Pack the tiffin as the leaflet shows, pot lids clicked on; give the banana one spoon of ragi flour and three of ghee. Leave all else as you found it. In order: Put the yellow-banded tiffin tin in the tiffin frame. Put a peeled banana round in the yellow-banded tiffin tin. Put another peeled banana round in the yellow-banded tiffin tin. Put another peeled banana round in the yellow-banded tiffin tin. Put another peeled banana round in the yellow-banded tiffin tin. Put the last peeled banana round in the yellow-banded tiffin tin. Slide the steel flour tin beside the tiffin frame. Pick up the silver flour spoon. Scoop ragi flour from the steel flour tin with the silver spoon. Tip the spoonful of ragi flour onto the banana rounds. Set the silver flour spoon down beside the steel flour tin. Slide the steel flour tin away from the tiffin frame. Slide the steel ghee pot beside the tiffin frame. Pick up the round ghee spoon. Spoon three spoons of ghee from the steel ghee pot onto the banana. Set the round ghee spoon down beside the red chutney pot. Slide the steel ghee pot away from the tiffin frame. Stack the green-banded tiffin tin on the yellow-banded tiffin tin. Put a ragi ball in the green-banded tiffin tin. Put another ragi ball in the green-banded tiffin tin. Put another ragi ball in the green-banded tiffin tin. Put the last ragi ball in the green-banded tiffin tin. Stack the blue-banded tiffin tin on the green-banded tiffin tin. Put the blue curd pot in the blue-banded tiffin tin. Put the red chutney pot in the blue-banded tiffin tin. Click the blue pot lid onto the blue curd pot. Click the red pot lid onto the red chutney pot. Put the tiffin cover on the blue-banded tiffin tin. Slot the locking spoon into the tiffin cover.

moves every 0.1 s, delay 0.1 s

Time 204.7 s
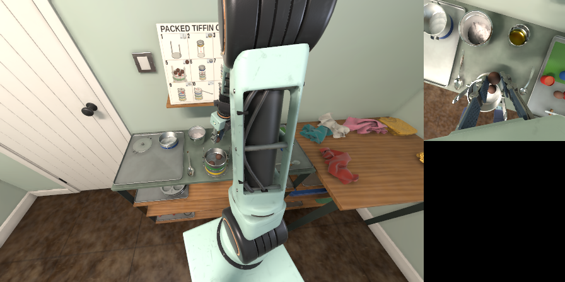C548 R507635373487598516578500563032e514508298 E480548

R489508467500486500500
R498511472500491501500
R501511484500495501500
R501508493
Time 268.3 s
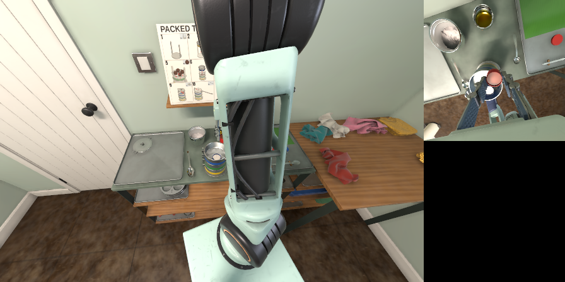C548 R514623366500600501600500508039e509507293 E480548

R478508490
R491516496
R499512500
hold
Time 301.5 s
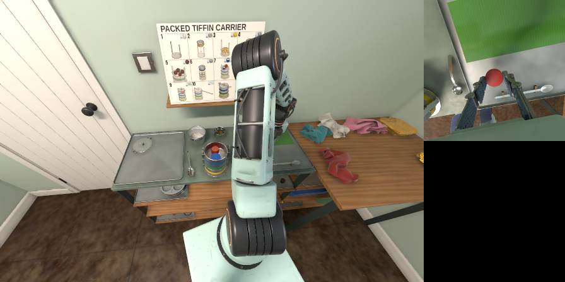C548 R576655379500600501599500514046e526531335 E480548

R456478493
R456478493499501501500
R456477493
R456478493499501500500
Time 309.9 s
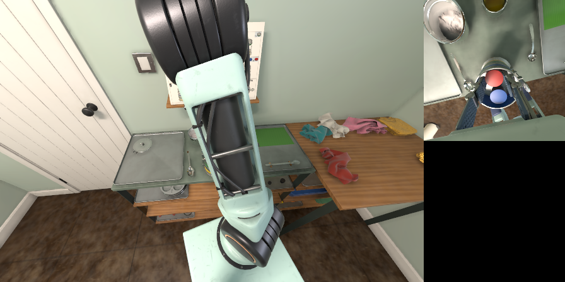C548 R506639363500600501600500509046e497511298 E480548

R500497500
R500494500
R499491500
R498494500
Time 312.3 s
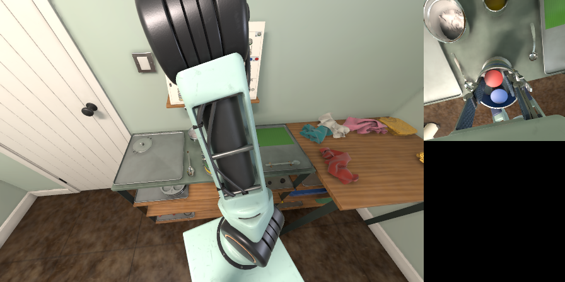C548 R505640362500600500600500509052e497511297 E480548

R500484500
R497471501500499500500
R491461502500498500500
R478467504501495500500
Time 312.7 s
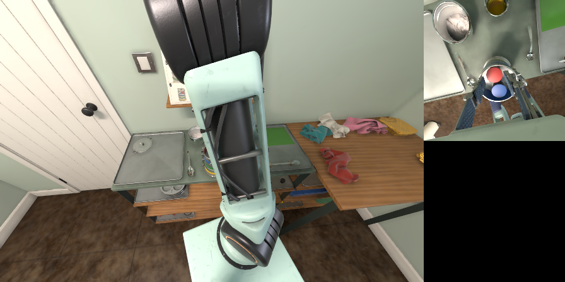C548 R504631362499600501599501510052e500509293 E480548

R460488506501490501500
R448506508502487501500e478508505
R444512509502486501500e473510507
R445511509503486502497e476510508
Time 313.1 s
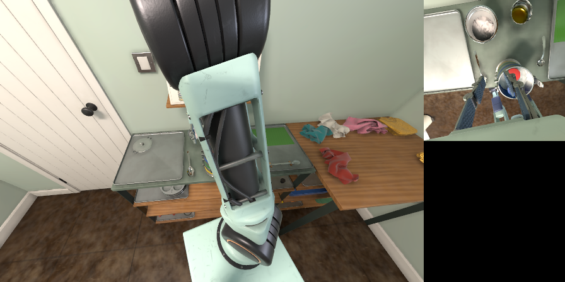C548 R486626365498600503597501525052e499509290 E480548

R447511509503486503500e478511509
R446512508503486503500
R445512508503486503500
R446511509503486503500
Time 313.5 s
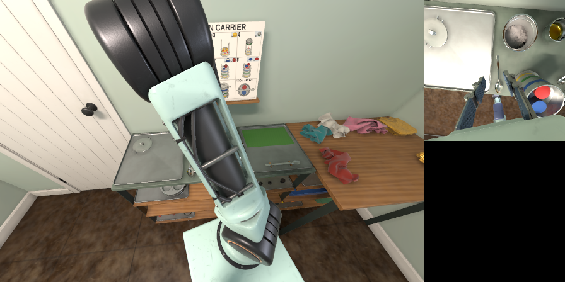C548 R462631370495600506589502545049e488514294 E480548

R447511509502486503500
R446511509502486503500
R447511509503487503500
R446511509504487503500
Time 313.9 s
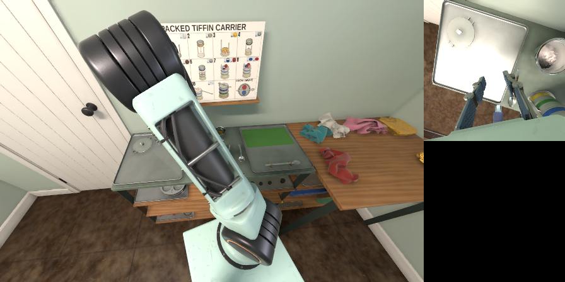C548 R439636374490599508578503563049e478521299 E480548

R447511509503486503500e477522510
R446511509503486503500
R447512510503486502500
R448512512503486503497
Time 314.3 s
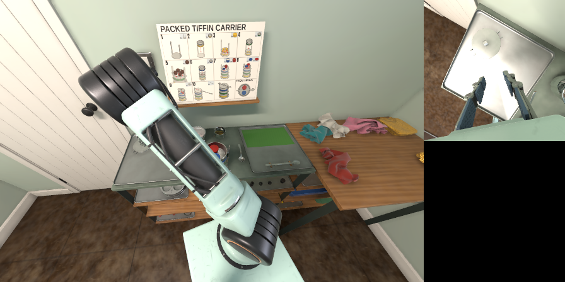C548 R415641378486599509563502578049e468531304 E480548

R449513516503486503500
R456514522503486503500
R468516530503487504500
R482516531502490504500
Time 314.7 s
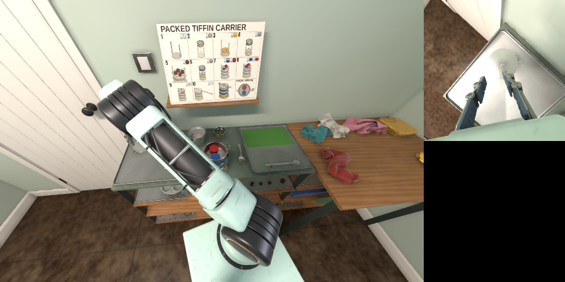C548 R395647386481598509545500589046e460547313 E480548

R492515524501493503500
R498511514
R501505506
hold
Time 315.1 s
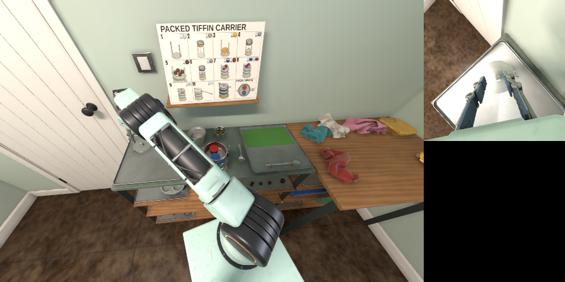C548 R391653394478597508537501593046e459560322 E480548

R500500500501500500500
hold
hold
hold
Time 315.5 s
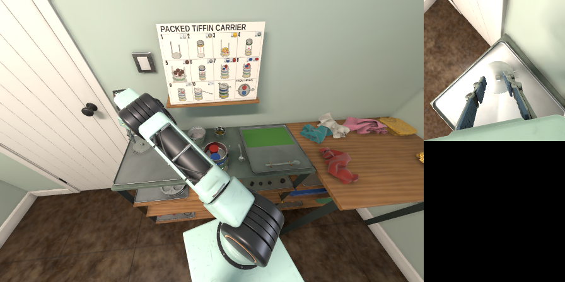C548 R391653394478597509537500593046e459560322 E480548

hold
hold
hold
hold
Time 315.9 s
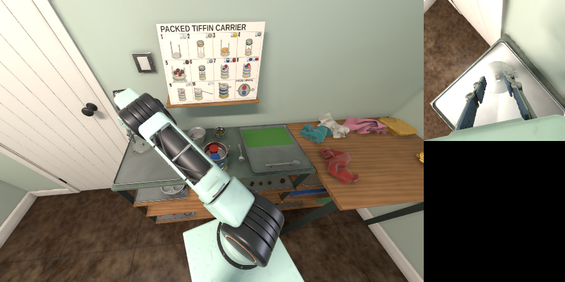C548 R391653394478597509537500593046e459559322 E480548

hold
hold
hold
hold
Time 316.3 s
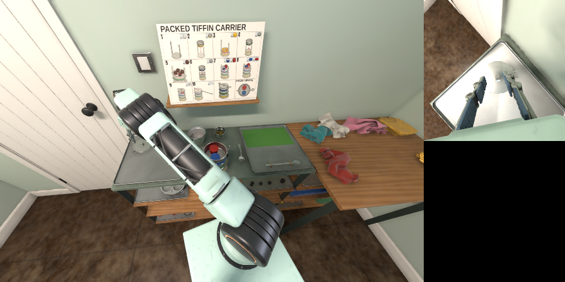C548 R391653394478597509537500593046e459559322 E480548

hold
hold
hold
hold
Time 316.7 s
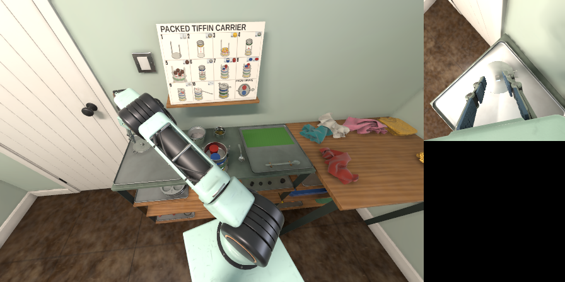C548 R391653394478597509537500593046e459559322 E480548

hold
hold
hold
hold
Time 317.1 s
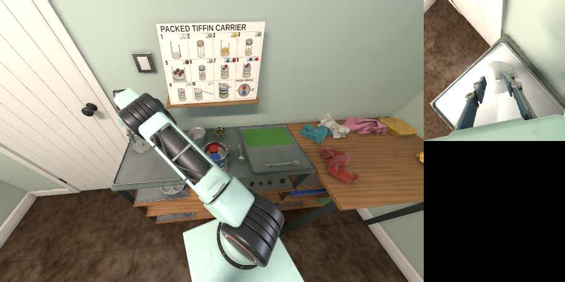C548 R391653394478597509537500593046e459559322 E480548

hold
hold
hold
hold
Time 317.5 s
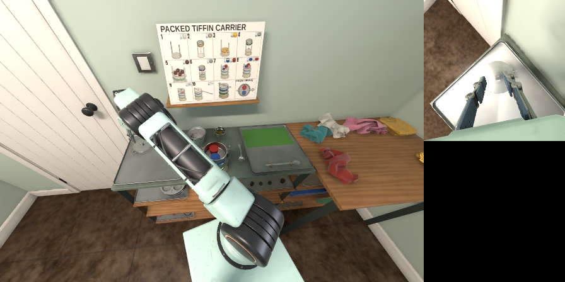C548 R391653394478597509537500593046e459559322 E480548

hold
hold
hold
hold
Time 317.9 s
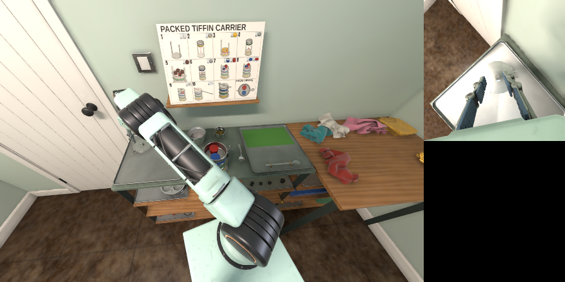C548 R391653394478597509537500593046e459559322 E480548

hold
hold
hold
hold
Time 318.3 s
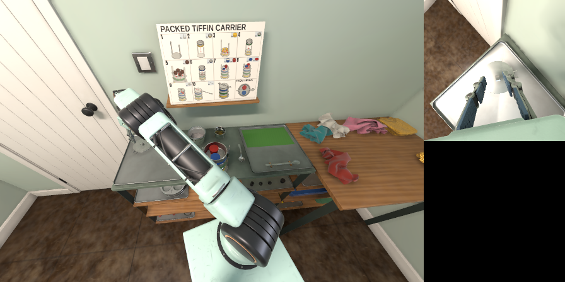C548 R391653394478597509537500593046e459559322 E480548

hold
hold
hold
hold
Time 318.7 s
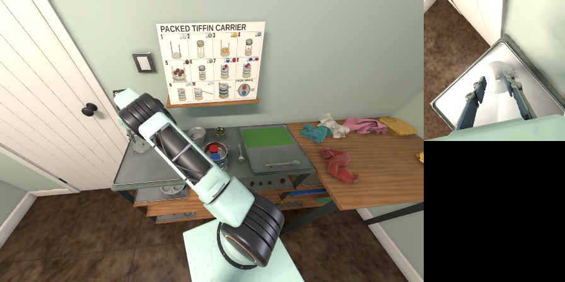C548 R391653394478597509537500593046e459559322 E480548

hold
hold
hold
hold
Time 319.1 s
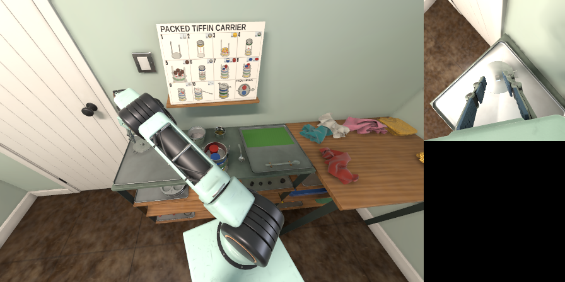C548 R391653394478597509537500593046e459559322 E480548

hold
hold
hold
hold
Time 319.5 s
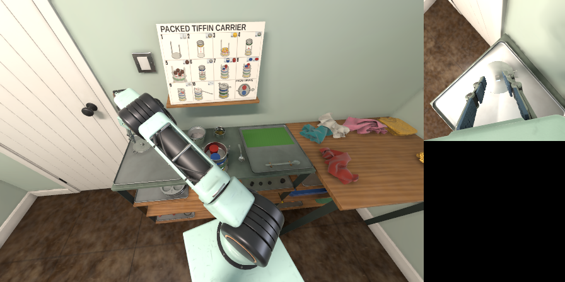C548 R391653394478597509537500593046e459559322 E480548

hold
hold
hold
hold
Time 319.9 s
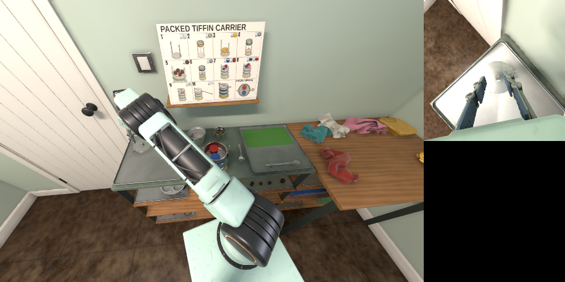C548 R391653394478597509537500593046e459559322 E480548

hold
hold
hold
hold
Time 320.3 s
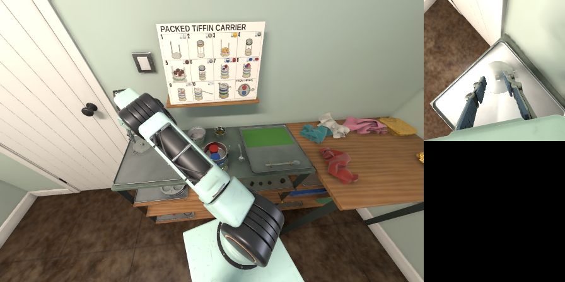C548 R391653394478597509537500593046e459559322 E480548

hold
hold
hold
hold
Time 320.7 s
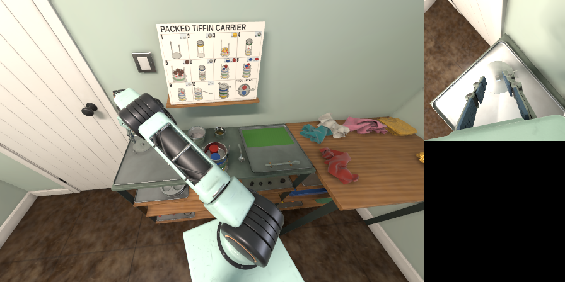C548 R391653394478597509537500593046e459559322 E480548

hold
hold
hold
hold
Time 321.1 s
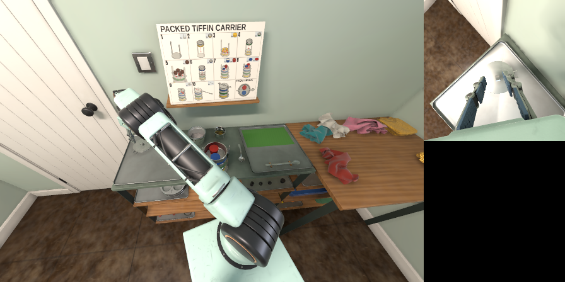C548 R391653394478597509537500593046e459559322 E480548

hold
hold
hold
hold
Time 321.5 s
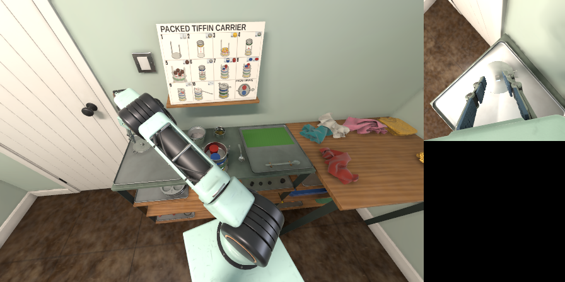C548 R391653394478597509537500593046e459559322 E480548

hold
hold
hold
hold
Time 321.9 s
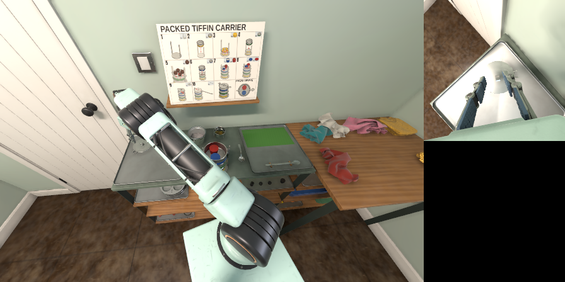C548 R391653394478597509537500593046e459559322 E480548

hold
hold
hold
hold
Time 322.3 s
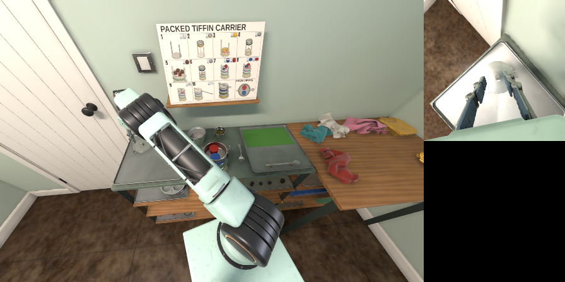C548 R391653394478597509537500593046e459559322 E480548

hold
hold
hold
hold
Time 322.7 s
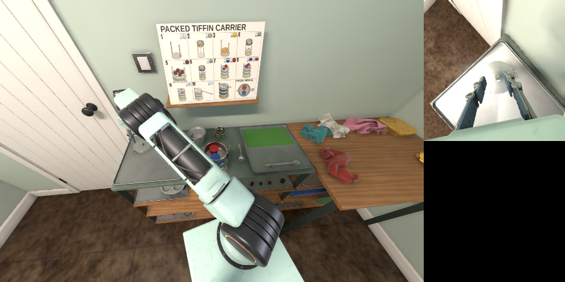C548 R391653394478597509537500593046e459559322 E480548

hold
hold
hold
hold
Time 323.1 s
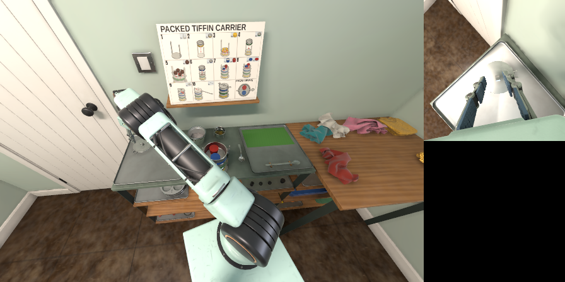C548 R391653394478597509537500593046e459559322 E480548

hold
hold
hold
hold
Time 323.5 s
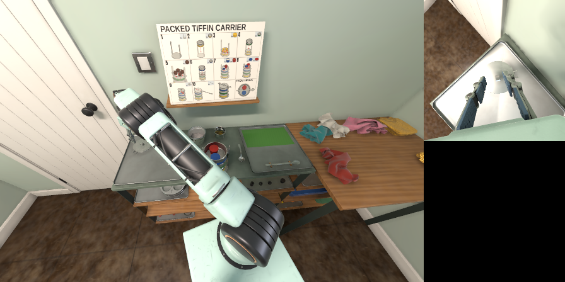C548 R391653394478597509537500593046e459559322 E480548

hold
hold
hold
hold
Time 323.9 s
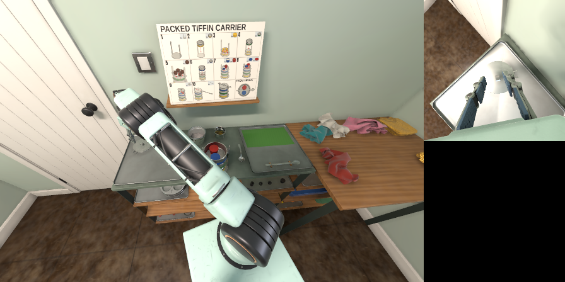C548 R391653394478597509537500593046e459559322 E480548

hold
hold
hold
hold
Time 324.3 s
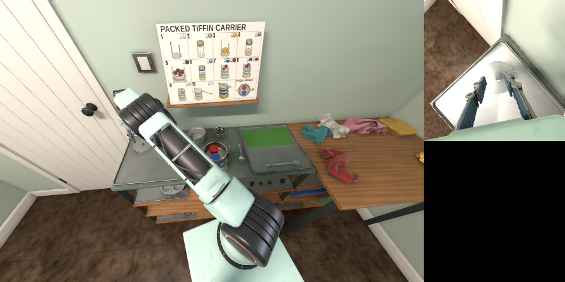C548 R391653394478597509537500593046e459559322 E480548

hold
hold
hold
hold
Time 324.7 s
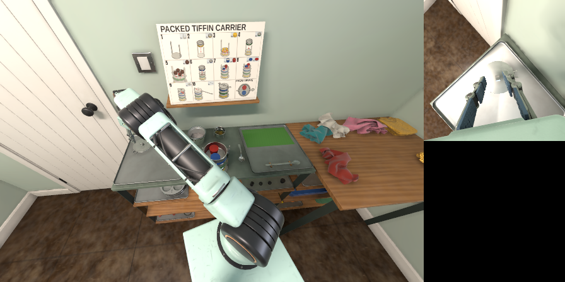C548 R391653394478597509537500593046e459559322 E480548

hold
hold
hold
hold
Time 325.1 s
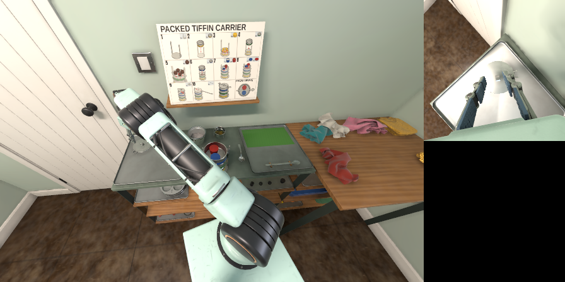C548 R391653394478597509537500593046e459559322 E480548

hold
hold
hold
hold
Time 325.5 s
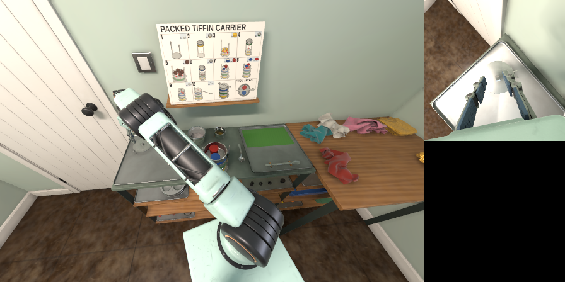C548 R391653394478597509537500593046e459559322 E480548

hold
hold
hold
hold
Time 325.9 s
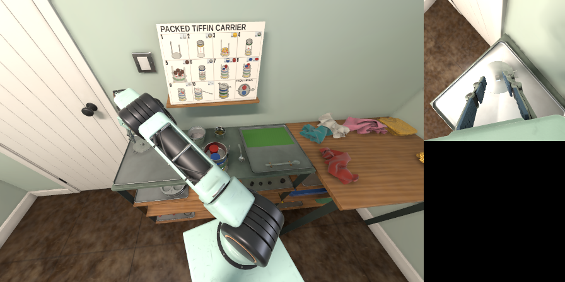C548 R391653394478597509537500593046e459559322 E480548

hold
hold
hold
hold
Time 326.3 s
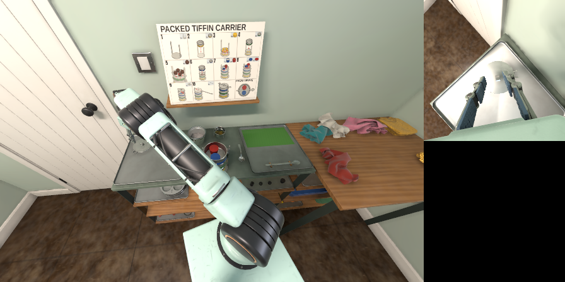C548 R391653394478597509537500593046e459559322 E480548

hold
hold
hold
hold
